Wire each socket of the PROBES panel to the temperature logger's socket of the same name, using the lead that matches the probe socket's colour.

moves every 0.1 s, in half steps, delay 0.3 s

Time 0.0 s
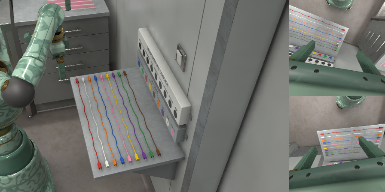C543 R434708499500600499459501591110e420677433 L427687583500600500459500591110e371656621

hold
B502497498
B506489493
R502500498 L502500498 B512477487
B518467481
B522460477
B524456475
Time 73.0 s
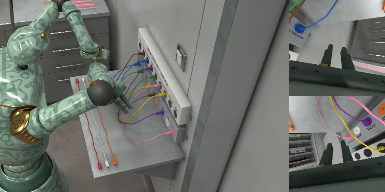C543 R500780512563569465559486579022e476708469 L466784617528569567405510529022e412713634

R475558404495538507500 L451552489499464508500
R470566415495538509500 L449552489499464506500
R465574425495538509500 L449552489499464506500
R464578435495536507500 L451548489499466506500
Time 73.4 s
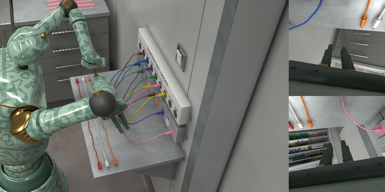C543 R496789490548569447579492561022e478712459 L455795615506569572400505503022e421719630

R469566451497528506500 L461538492498472504500
R475550468498520504500e512550481 L471528495498480504500
R485526485500512502500 L484514498500490502500
L494504499
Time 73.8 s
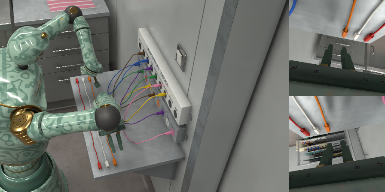C543 R489805475529569434592499539022e483723453 L445805613485570570403501478022e426727629

hold
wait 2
R500518500 L502518498
R500536500 L502538498
R500540500 L502542500e508538501
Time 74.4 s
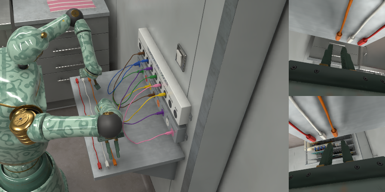C543 R486809472523570432595500532022e484730451 L442808612479569569404500471022e427731629

R500532500 L500534500498500500500
R498518500 L498518500
hold
hold
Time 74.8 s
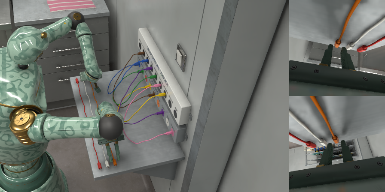C543 R487815472523570432595500532022e485734452 L443814612479569569404500471022e429736629

R498500500500500500478 L498500500500500500478
hold
R500500500
L500500500
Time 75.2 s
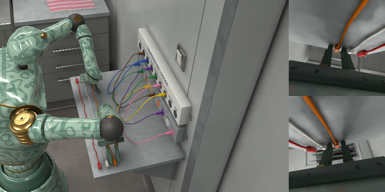C543 R486818473523570432595500532022e485736453 L443816612479570568404500471023e429738629

R500498500 L500496500
R500482502500496498500 L504478498500504498500
R501464506500492498500 L509454491502508498500
R502450516500482498500 L520428478502520496500
R504442524502474496500 L535412464501532494500
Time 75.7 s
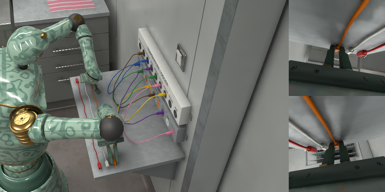C543 R486818473523570432595500532013e486736453 L443816612479570568404500471013e429738629

R509438527502468496500 L544410454501538494500
R511438529504468496500 L549416447501538494500
R513442531504466496500 L554430438499538494500e510450459
R517444532504466496500 L559440430499540494500e514460456
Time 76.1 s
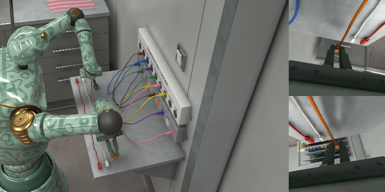C543 R487808476532569436590498543013e484728454 L447803608491570571401503485013e429727626

R521446532504466496500 L563452424499540492500e519472452
R523448532504468496500 L566462417499538492500
R527450532504468496500 L568468415497538492500
R531452533504466496500 L568470415497538494500
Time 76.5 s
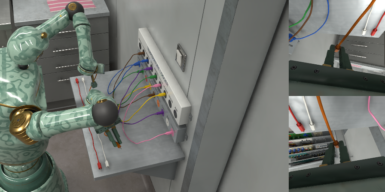C543 R490796482549570448577494564013e480716454 L458788595514570570401507514013e431715617

R534454535504466496500 L568472415497538494500
R536454535506466495500e486488463 L568472413497538492500
R540458534506466497500 L568474413495538492500
R542460536506466497500 L570474415495538494500e517512472
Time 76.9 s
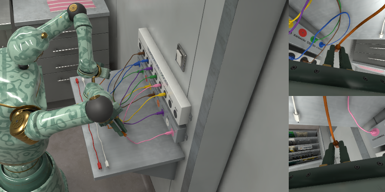C543 R496786489562569463559490580013e476709450 L472781577536569562409511540013e436711606

R544460538506466497500 L571480421495538494500
R544460538506466497500 L572488433495538494500
R544460536506466497500 L573504449495538494500e510518499
R546464536506466499500 L571522467493538495500e509528513
